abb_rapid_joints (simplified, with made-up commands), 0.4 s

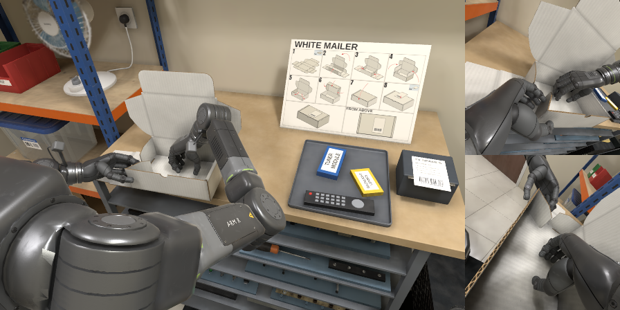R joints 52 15 -46 75 72 -79 -49, 501 -9 867, 1 1 -100, 2 100 1, 41, tips 14 20 124, 21 76 125, 4 78 125, -13 78 122, -27 80 109. L joints 42 65 -79 118 144 13 -6, 417 117 899, 12 -92 -37, -99 -15 5, 41, tips 15 -20 124, 21 -75 125, 4 -77 125, -13 -75 122, -27 -77 109. Torso joints 309. Base. Camera -97 -415 1470, 72 31 -62, 34 -94 -7
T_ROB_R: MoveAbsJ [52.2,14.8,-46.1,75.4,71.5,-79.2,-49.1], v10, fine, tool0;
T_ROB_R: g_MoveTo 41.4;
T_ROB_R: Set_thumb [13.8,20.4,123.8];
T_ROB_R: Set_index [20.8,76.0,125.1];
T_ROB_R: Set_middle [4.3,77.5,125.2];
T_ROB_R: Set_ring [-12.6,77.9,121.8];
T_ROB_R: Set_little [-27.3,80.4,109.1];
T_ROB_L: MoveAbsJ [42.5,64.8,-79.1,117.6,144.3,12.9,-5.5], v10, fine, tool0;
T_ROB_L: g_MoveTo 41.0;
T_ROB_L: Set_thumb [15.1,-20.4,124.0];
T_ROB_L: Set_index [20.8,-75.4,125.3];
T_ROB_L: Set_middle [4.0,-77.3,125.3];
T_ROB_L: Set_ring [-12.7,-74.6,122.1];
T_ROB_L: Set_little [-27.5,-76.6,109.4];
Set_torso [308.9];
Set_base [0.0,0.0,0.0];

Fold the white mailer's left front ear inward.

T_ROB_R: MoveAbsJ [51.1,15.0,-46.3,74.6,71.2,-78.4,-49.9], v30, fine, tool0;
T_ROB_R: g_MoveTo 54.5;
T_ROB_R: Set_thumb [18.9,9.7,124.7];
T_ROB_R: Set_index [20.8,79.0,125.1];
T_ROB_R: Set_middle [4.1,78.1,125.5];
T_ROB_R: Set_ring [-12.5,77.7,121.8];
T_ROB_R: Set_little [-27.1,79.7,109.0];
T_ROB_L: MoveAbsJ [44.6,63.8,-80.8,116.6,145.2,10.8,-6.5], v30, fine, tool0;
T_ROB_L: g_MoveTo 29.1;
T_ROB_L: Set_thumb [15.1,-26.4,123.8];
T_ROB_L: Set_index [20.8,-69.7,125.4];
T_ROB_L: Set_middle [4.1,-73.4,125.3];
T_ROB_L: Set_ring [-12.7,-68.2,122.0];
T_ROB_L: Set_little [-27.5,-69.8,109.4];
Set_base [-0.1,0.0,0.0];
